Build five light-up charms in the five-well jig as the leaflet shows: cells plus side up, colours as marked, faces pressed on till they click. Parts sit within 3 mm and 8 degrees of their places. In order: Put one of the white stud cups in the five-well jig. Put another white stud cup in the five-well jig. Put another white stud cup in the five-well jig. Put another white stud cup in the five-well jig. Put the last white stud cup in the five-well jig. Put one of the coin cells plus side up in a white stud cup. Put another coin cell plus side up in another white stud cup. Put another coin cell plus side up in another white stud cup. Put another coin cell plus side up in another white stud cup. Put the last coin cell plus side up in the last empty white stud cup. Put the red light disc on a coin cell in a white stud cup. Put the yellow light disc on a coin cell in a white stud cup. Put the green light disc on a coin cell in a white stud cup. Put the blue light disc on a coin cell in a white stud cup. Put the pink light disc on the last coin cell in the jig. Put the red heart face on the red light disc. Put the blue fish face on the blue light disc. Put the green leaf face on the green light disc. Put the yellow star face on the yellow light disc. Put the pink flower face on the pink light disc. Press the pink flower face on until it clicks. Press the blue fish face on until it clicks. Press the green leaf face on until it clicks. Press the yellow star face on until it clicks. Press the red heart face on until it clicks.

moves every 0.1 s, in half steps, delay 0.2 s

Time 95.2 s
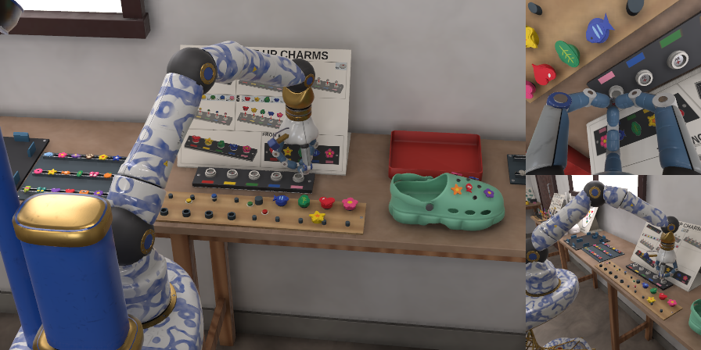C535 R503798675500600500467500594010t500485632i511506632m489506632e451703621

hold
hold
R500510503
R503520506
R503526506e501518514
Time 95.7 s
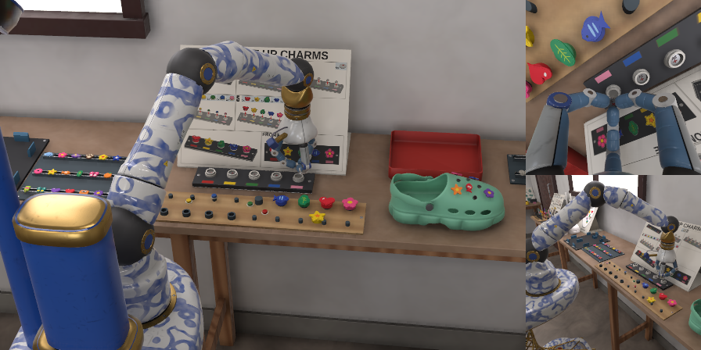C535 R503798676500600501467499594010t500485632i511506632m489506632e451703622

R500524503
R499518501
R501512499
R501508499
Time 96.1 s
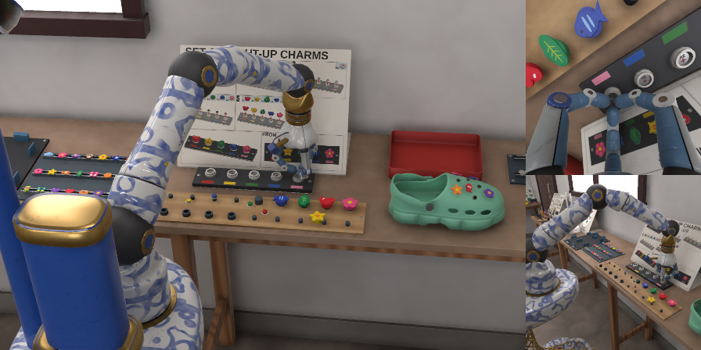C535 R503803677500600501467500594010t500485632i511506632m489506632e451706624

R500504500
Ri496497497m505499497
hold
R500500500
